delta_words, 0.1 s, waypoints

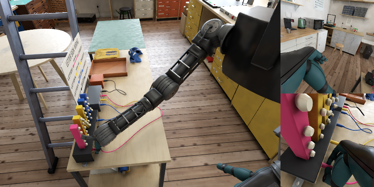R -248 780 449, -32 91 -28, -5 27 96, 0, tips 16 36 106, 18 57 109, 7 45 63, -10 43 56. L 161 449 162, -53 73 43, 67 5 74, 96, tips 15 12 123, 21 -106 124, 4 -106 125, -13 -107 122. Base. Camera 812, -2 66 75, 100 3 0

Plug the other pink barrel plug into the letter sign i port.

R left 10 up 5 tipaway 0 open 1t505520487i505480486m500500500r500499500 L left 2 up 1 tipaway 0 B500500500
